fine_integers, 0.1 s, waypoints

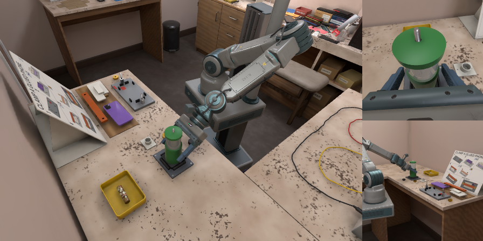R 456 356 921, 80 17 -57, 20 -98 0, 84. Camera 645 785 1532, -32 -63 -70, -90 43 3
45629,35596,92149,-26884,-2768,-14032,8409

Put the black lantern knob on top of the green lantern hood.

44495,35250,92724,-27503,-2847,-12978,8409
